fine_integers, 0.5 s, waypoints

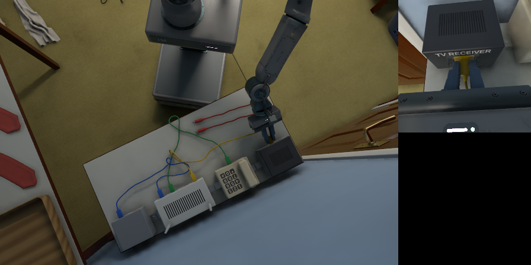R 490 403 900, 63 43 -64, 57 -82 1, 15. Camera 629 155 1938, -12 -2 -99, -15 99 0
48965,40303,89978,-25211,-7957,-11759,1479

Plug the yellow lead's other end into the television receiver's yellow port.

48873,40141,89957,-25198,-7945,-11828,2747
